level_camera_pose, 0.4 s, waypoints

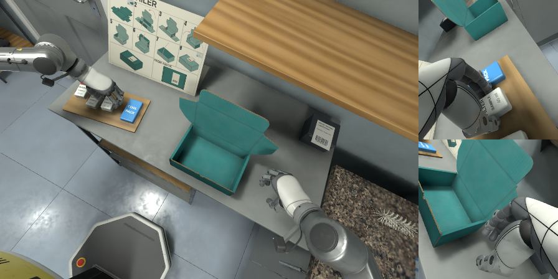R 242 573 90, -1 100 8, -14 -9 99, 34, tips 14 25 134, 25 76 135, 7 76 135, -12 76 131. L -310 695 441, 0 100 0, -98 0 22, 34, tips 14 -25 134, 25 -75 135, 7 -75 135, -11 -75 131. Base. Camera 738, 11 91 40, 99 -12 0
R560643272499600508486491599034t500500500i500500500m500500500r500500500 L422674360500600500402500522034t500500500i500500500m500500500r500500500 B500500500

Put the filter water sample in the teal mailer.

R560643272499600509486491599034t499500500 L423655360500600500402500522020t502472492i499515496m500508497r500504499
